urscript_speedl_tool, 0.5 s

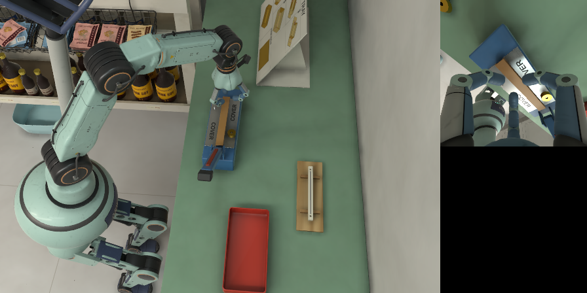R -20 1217 961, 0 100 -1, 27 -1 -96, 33, tips 0 -24 133, 21 12 132, -21 12 133. Base. Camera 1334, -3 84 54, 100 4 0

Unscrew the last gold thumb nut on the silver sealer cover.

speedl(in_tool([-0.016, 0.138, 0.015, 0.00, 0.00, 1.97]), a=5)
rq_move(197)
set_thumb([0.000, 0.000, 0.000])
set_index([0.000, 0.000, 0.000])
set_middle([0.000, 0.000, 0.000])
set_base([0.000, 0.000, 0.000])
